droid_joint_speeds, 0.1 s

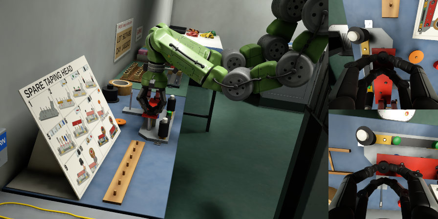R joints -11 10 42 58 124 142 38, 560 -110 87, 0 0 -100, -12 99 0, 18, tips 18 -16 145, 18 18 145, -18 5 145, -18 -3 145. L joints -18 13 36 63 122 146 -42, 542 47 87, -1 -1 -100, 100 -2 -1, 18, tips 18 16 145, 18 -18 145, -18 -5 145, -18 4 146. Torso joints 782. Base. Camera 416 1180 525, 7 -93 -35, -98 -12 13

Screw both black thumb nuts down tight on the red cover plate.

[0.00, 0.00, 0.00, 0.00, 0.00, 0.00, 0.00, 0.97, 0.000, 0.000, 0.000, 0.000, 0.000, 0.000, 0.000, 0.000, 0.000, 0.000, 0.000, 0.000, 0.00, 0.00, 0.00, 0.00, 0.00, 0.00, 0.00, 0.97, 0.000, 0.000, 0.000, 0.000, 0.000, 0.000, 0.000, 0.000, 0.000, 0.000, 0.000, 0.000, 0.000, 0.000, 0.000, 0.00]
